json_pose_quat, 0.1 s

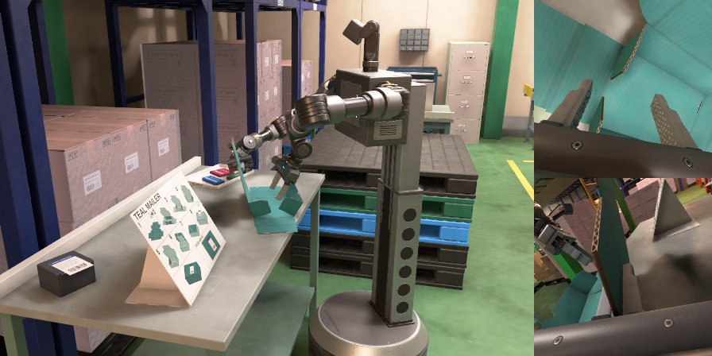R 573 -121 990, 14 99 0, 97 -13 -22, 3. L 479 129 964, 43 -20 -88, 7 -96 25, 70. Base. Camera 915 1908 1589, -21 -93 -30, -97 22 -1
{"right": {"position": [0.573, -0.121, 0.990], "rotation": [0.522, -0.581, -0.401, -0.479], "gripper": 0.003}, "left": {"position": [0.479, 0.129, 0.964], "rotation": [0.116, 0.968, 0.064, 0.213], "gripper": 0.070}, "base": [0.000, 0.000, 0.000]}

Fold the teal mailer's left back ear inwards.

{"right": {"position": [0.551, -0.119, 0.992], "rotation": [0.484, -0.552, -0.444, -0.514], "gripper": 0.000}, "left": {"position": [0.465, 0.132, 0.961], "rotation": [0.064, 0.969, -0.004, 0.237]}}
